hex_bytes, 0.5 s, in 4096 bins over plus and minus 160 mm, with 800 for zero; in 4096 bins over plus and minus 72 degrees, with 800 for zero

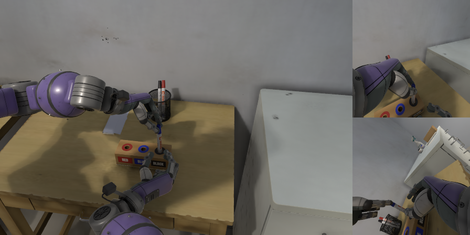R -50 587 553, -2 0 100, 100 5 2, 25, tips 15 27 124, 24 67 126, 6 66 125, -10 40 67. L -54 533 617, 51 85 -15, -32 3 -95, 2, tips 15 -34 125, 16 -56 126, 7 -45 65, -10 -42 58. Base. Camera 1428, 0 63 77, 100 0 0

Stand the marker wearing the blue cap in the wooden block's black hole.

800800800800800800BD1800800800800800800800800800800800800800800800800800800D6C7FD89580F7F374980B8007F382880080782F800800800
